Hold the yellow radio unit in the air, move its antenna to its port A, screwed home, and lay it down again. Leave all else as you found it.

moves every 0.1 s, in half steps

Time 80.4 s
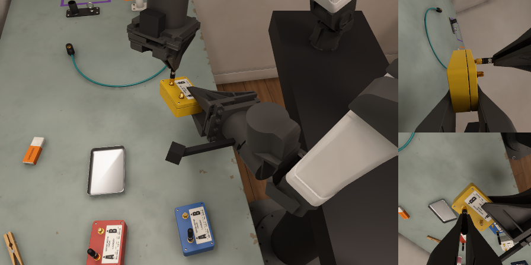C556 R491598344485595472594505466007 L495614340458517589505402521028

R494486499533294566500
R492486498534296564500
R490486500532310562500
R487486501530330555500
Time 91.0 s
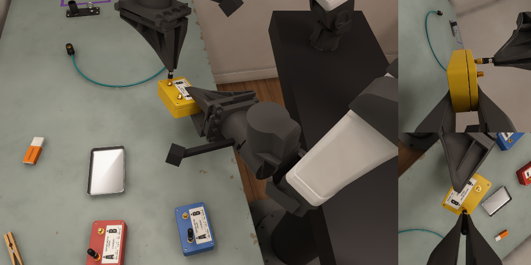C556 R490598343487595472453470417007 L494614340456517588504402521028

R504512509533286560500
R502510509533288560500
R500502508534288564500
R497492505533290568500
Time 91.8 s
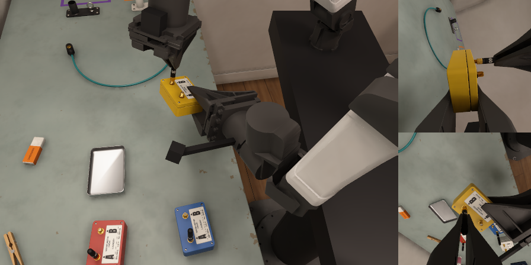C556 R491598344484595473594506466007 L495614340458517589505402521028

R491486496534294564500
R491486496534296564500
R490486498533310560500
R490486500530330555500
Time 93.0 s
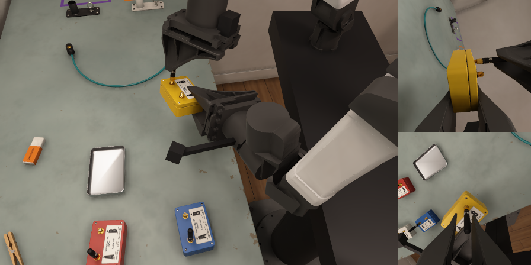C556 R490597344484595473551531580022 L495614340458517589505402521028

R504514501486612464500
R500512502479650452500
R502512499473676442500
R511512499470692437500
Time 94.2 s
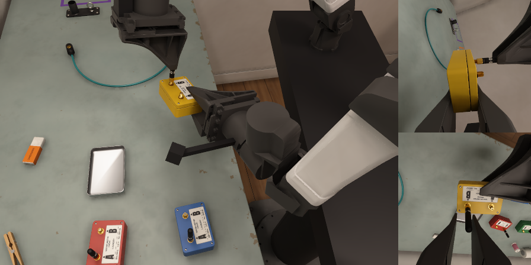C556 R489598346485595472533478408022 L495614340457517589504402521028

R503484486462706439500
R501480486462708439500
R496470484461708443500
R489468485462706445500
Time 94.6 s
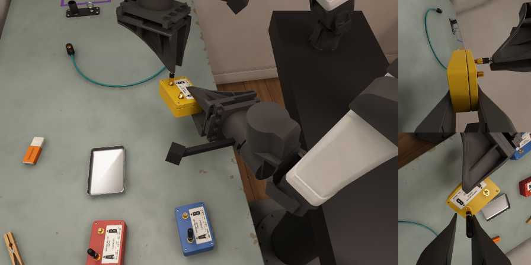C556 R491598346487595473449470419022 L495614340457517589504402521028

R488472483464694448500
R486478482465676450500
R485482484471648460500
R484484488475620469500
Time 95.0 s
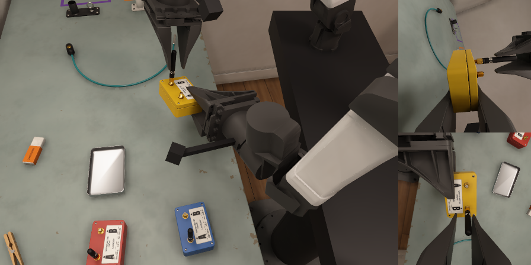C556 R491597344487595472405480477022 L495614340457517589504402521028

R484484490481586479500
hold
hold
hold
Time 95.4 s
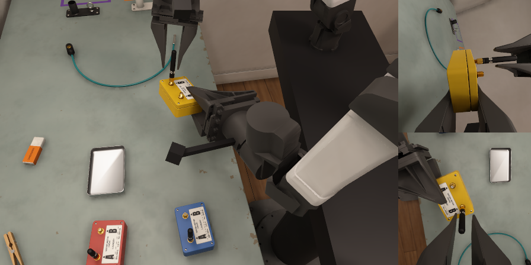C556 R489597344486595471401486504022 L495614340457517589504402521028

R500488494494510500478
hold
hold
hold
R499490498498496508500
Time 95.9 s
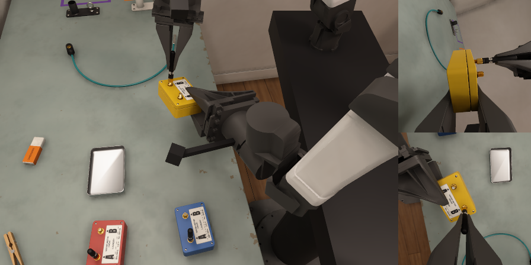C556 R490597344487595471401488507007 L494614340457517589504402521028

R500498500506456516500
R501506504514408526500
R501508504523360539500
R501510502530326547500
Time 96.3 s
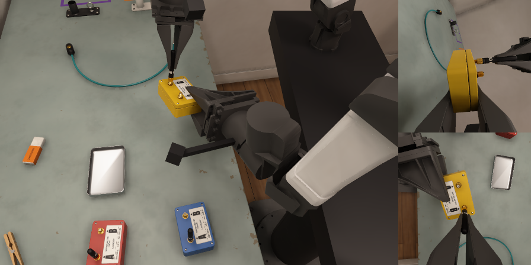C556 R490597344487595472404481480007 L494614340457517589504402521028

R503514503532304553500
R504512507533294558500
R506512510532290562500
R505510512532286562500
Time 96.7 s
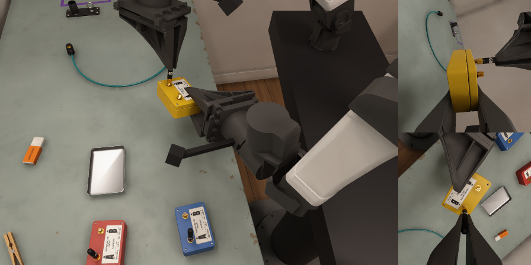C556 R490597343487595472453470417007 L494614340456517588504402520028

R503510511532286562500
R501508511533288560500
R500500508534290564500
R496492507533292566500
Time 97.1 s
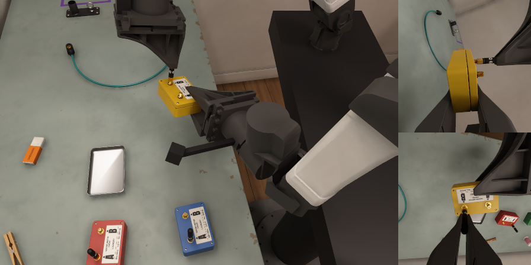C556 R491597344486595473537480409007 L494614340457517589505402521028

R495488505533292568500
R493484502533292568500
R495482503533292568500
R494480500533292566500
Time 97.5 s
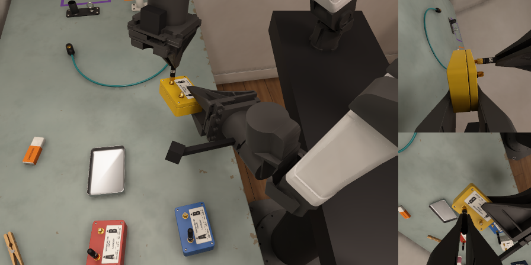C556 R491597344485595473594506466007 L495614340458517589505402521028

R492478500535294564500
R492478500536296563500
R491478502533310560500
R487476501528330554500
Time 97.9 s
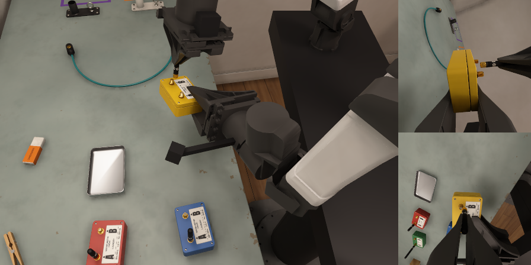C556 R492596346486595473586525544007 L495614340458517589505402521028

R489478501520364544500
R494480500515400531500
hold
hold
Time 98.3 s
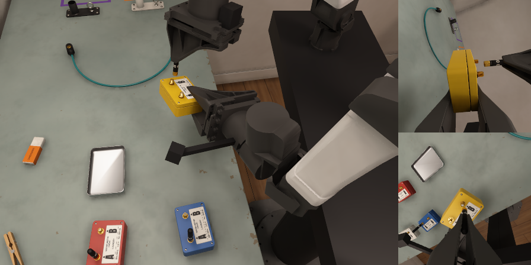C556 R491595346485595473554530579007 L495614340458517589505402521028

R500490502
hold
hold
R506490501502502499500
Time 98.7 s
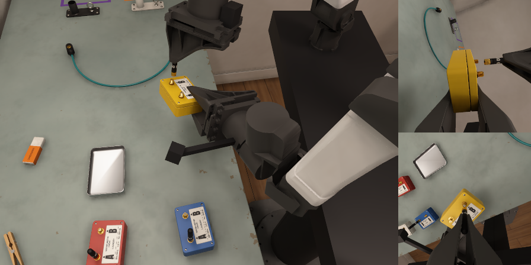C556 R491595345485595473548530582007 L495614340458517589505402521028

R507488496503510495500
R512484486505508495500
R515480475507502498500
R515480463506492500500
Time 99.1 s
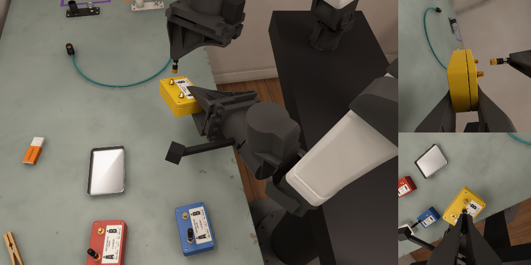C556 R492592343485595474550530581007 L495614340458517589505402521028

R521488458508484500500
R519504457508482502500
R512518460507480504500
R504526466507482506500
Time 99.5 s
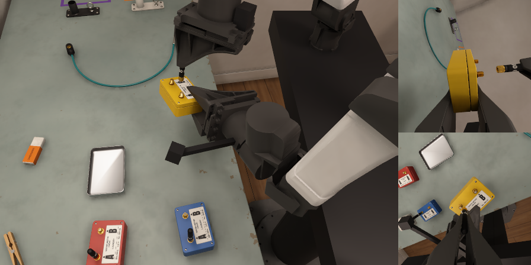C556 R495591338487596474544529585007 L495614340458517589505402521028

R498534475505484505500
R494536482505488503500
R493538488506490501500
hold
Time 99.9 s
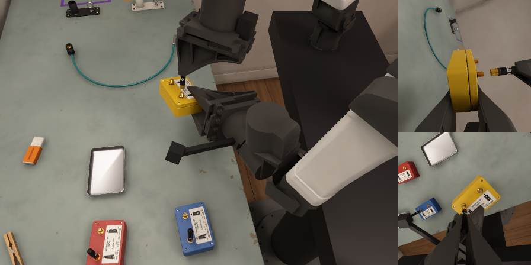C556 R495594336487596475539529587007 L495614340458517589505402521028

hold
hold
hold
R500522498
R501524496
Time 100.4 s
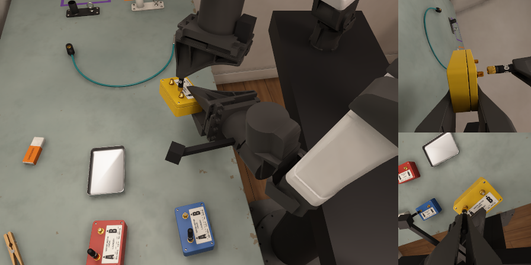C556 R495594335486596474538529588007 L495614340458517589505402521028

hold
R501522496
hold
hold
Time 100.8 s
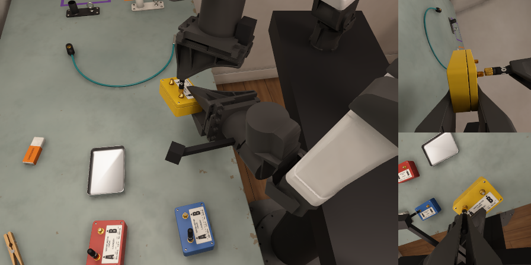C556 R495595335486596474538529588007 L495614340458517589505402521028

hold
R509522504511496499500
R516524508516494500500
R516526508518494500500
hold
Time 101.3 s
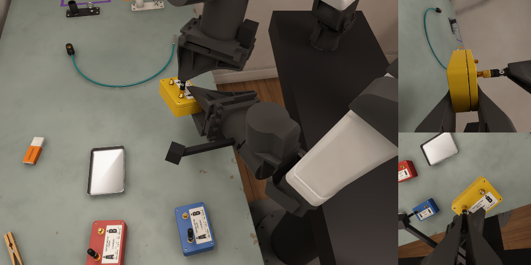C556 R495595335485596477536527589007 L495614340458517589505402521028

R512520509
hold
hold
R509514504500524490500
R506510500494554484500
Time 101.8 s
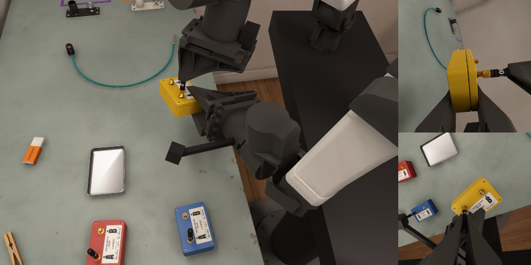C556 R495595335484596478536526590007 L495614340458517589505402521028

R507508496486588474500
R508508494480616464500
R507512496479636460500
R509512498475650459500
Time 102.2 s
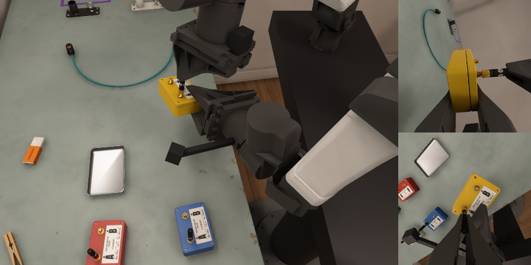C556 R495595334485596477566527570007 L494613340457516589504402520028

R508510500476658457500
R508510500476662457500
R509510498474664456500
R510508494474664454500
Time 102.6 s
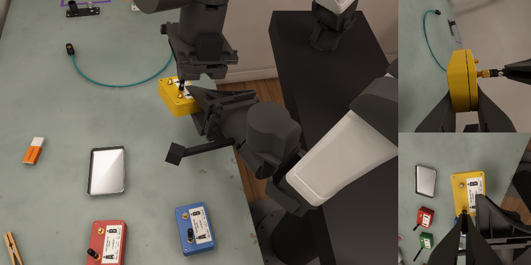C556 R495596335486596477597518516007 L494613340457516589504402520028

R510508494474664454500
R508508494474664454500
R504508491474664454500
R501506488472664456500
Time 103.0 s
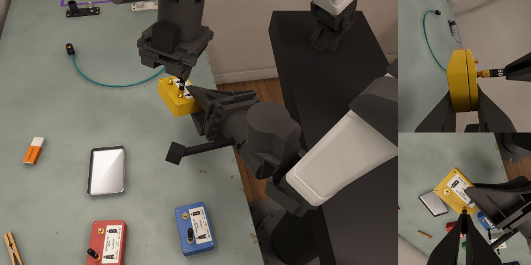C556 R495596335486596475588500453007 L494613340457516589505402520028

R501498488469664457500
R499492487469664459500
R497490487469664459500
R497492487469664459500
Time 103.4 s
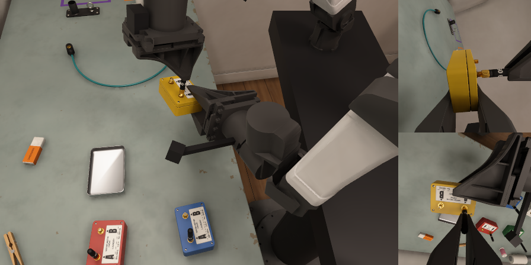C556 R496595335487596474540481411007 L495614340458517589506402521028

R497490487469662459500
R497488489469662459500
R495488488469662457500
R492488490470662455500
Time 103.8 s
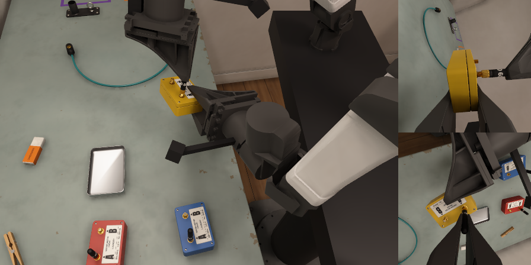C556 R496595335486595472475469408007 L495614341458517589506402521028

R492490490470662455500
R492490490472660454500
R495490488474650456500
R495492486475636459500
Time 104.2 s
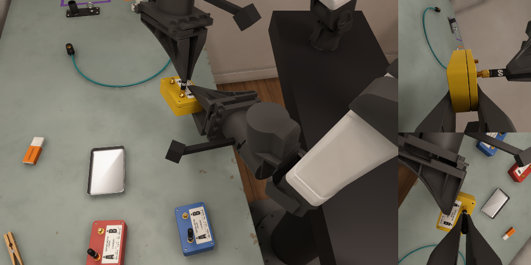C556 R496595335485594471421471446007 L495614341458517589506402521028

R497492487480614466500
R497494487482590473500
R499494487486564482500
hold
